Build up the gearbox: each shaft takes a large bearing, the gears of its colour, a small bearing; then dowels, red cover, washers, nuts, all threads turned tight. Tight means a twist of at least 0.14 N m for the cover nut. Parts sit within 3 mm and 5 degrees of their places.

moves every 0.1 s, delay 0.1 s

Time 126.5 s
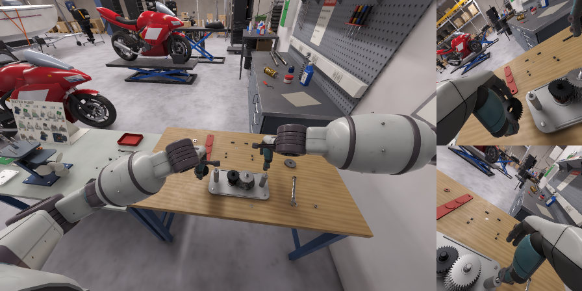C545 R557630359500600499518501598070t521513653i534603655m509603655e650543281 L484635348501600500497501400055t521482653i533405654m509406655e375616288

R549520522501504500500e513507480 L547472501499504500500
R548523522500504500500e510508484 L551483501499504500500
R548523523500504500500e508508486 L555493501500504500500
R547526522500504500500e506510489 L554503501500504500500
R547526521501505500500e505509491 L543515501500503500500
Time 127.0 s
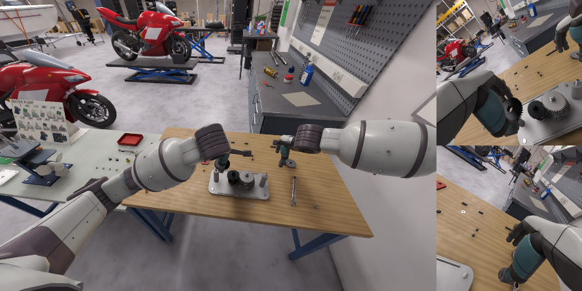C545 R581640370500600499525501597070t521513653i534603655m509603655e656546271 L509625348500600500491500400055t521482653i533405654m509406655e400619305

R546524521501505500500e503507494 L530524500500503500500
R542524520501504500500e501508497 L515526500
R537523518501503499500e500509499 L506520500
R526521512501502499500e499508501 L500510500
R515519506 L499505499
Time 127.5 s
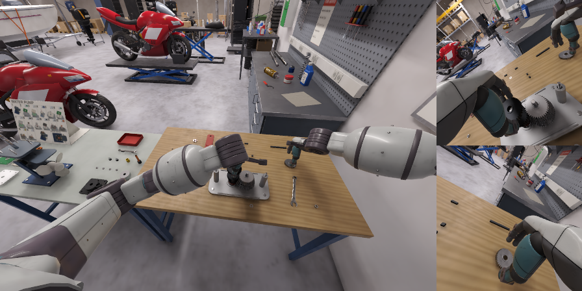C545 R603652380500600499531501595070t521513653i534603655m509603655e658550269 L520635349499600500488500401055t521482653i533405654m509406655e411623307

R506511503501501500500
hold
hold
hold
hold
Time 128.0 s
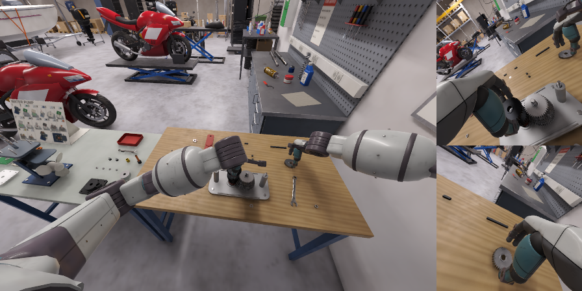C545 R605656381500600500533500595070t521513653i534603655m509603655e657552270 L520636349500600500488500401055t521482653i533405654m509406655e410623306

R499507500 L500501501
R499513501 L500504501
R499516500 L500508501
R499513500 L500511500
R500512500 L500510500
R500511500 L500508500t500479497i500509499m500511497
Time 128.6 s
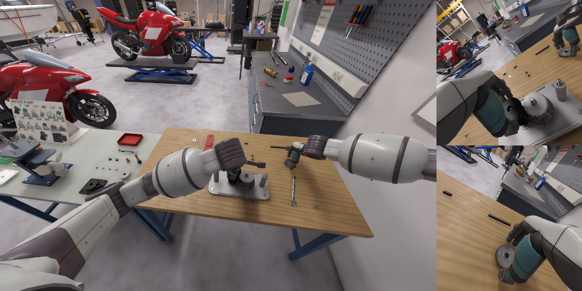C545 R605661381500600500532500595070t521513653i534603655m509603655e656555271 L520639349500600500488500401055t521482653i533405654m509406655e409624304

R500507500 L500506500
L500507500
L500508500
L500507500
L500504500
